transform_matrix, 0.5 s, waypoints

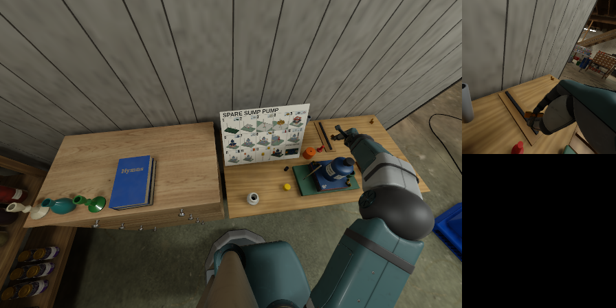R 541 619 973, -11 40 -91, 92 39 7, 4, tips 17 33 125, 16 58 126, 6 44 64. Base. Head 83 62. Camera -51 237 1635, 6 47 -88, 99 -12 0
matrix: -0.379 0.919 -0.106 0.541 0.828 0.388 0.404 0.619 0.412 0.065 -0.909 0.973; gripper: 0.004; thumb: 0.017 0.033 0.125; index: 0.016 0.058 0.126; middle: 0.006 0.044 0.064
base: 0.000 0.000 0.000
head: 1.451 1.081

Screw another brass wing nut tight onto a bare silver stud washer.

matrix: -0.379 0.919 -0.104 0.504 0.829 0.387 0.403 0.568 0.411 0.066 -0.909 1.019; gripper: 0.000; thumb: 0.017 0.042 0.122; index: 0.017 0.051 0.123
